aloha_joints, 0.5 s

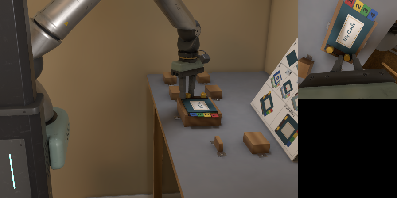R joints 81 42 21 96 -21 46 -82, 265 -499 65, -2 0 -100, -53 85 1, 30. Torso joints 463. Base. Camera -1010 -225 535, 93 -10 -35, -11 -99 0
[1.409, 0.727, 0.370, 1.680, -0.360, 0.811, -1.426, 0.27, 0.463, 0.000, 0.000, 0.000]

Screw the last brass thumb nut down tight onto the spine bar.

[1.580, 0.795, 0.617, 1.679, -0.577, 0.870, -2.351, 0.28, 0.463, 0.000, 0.000, 0.000]
